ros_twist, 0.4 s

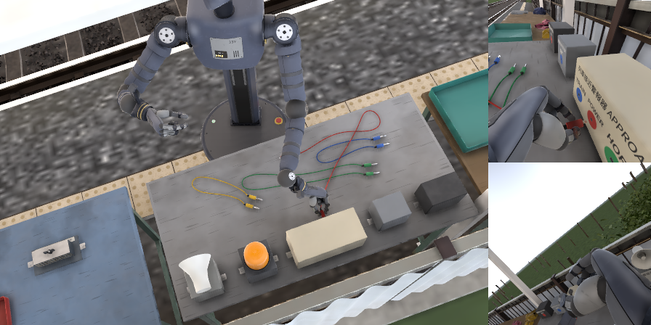R 498 -106 483, -11 99 -12, 97 13 20, 13, tips 15 27 125, 15 66 125, 6 44 74, -10 40 66, -22 39 60. L 687 391 51, 59 22 -78, 35 -94 1, 3, tips 17 -33 124, 16 -58 126, 7 -45 64, -10 -43 57, -21 -41 52. Base. Camera 1295 255 1930, -40 -9 -91, -3 100 -9

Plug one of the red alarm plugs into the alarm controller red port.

right_twist: {linear: {x: 0.000, y: 0.000, z: 0.000}, angular: {x: 0.00, y: 0.00, z: 0.00}}
right_gripper: {position: 0.013}
right_thumb: {thumb_x: 0.000, thumb_y: 0.000, thumb_z: 0.000}
right_index: {index_x: 0.000, index_y: 0.000, index_z: 0.000}
right_middle: {middle_x: 0.000, middle_y: 0.000, middle_z: 0.000}
right_ring: {ring_x: 0.000, ring_y: 0.000, ring_z: 0.000}
right_little: {little_x: 0.000, little_y: 0.000, little_z: 0.000}
left_twist: {linear: {x: 0.024, y: 0.013, z: 0.005}, angular: {x: 0.00, y: 0.00, z: 0.02}}
left_gripper: {position: 0.000}
left_thumb: {thumb_x: 0.000, thumb_y: 0.000, thumb_z: 0.000}
left_index: {index_x: 0.000, index_y: 0.000, index_z: 0.000}
left_middle: {middle_x: 0.000, middle_y: 0.000, middle_z: 0.000}
left_ring: {ring_x: 0.000, ring_y: 0.000, ring_z: 0.000}
left_little: {little_x: 0.000, little_y: 0.000, little_z: 0.000}
cmd_vel: {linear: {x: 0.000, y: 0.000}, angular: {z: 0.000}}
